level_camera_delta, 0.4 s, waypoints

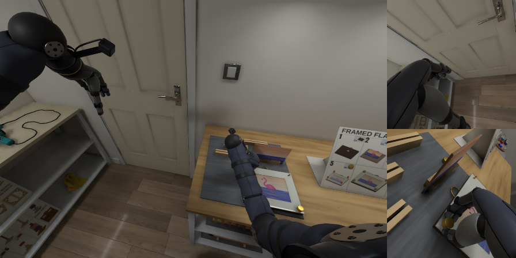R 272 640 430, 0 100 0, 100 0 0, 15, tips 15 31 124, 24 62 125, 6 61 126, -10 43 55, -22 41 51. L -295 246 412, 0 100 0, 29 0 -96, 96, tips 15 12 123, 21 -106 124, 4 -106 125, -13 -107 122, -28 -104 102. Base. Camera 686, 0 66 75, 100 0 0

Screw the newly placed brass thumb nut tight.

R500498500500440501511t500493500i500507500m500507500r500499501l500500500 L500500499 B500500500
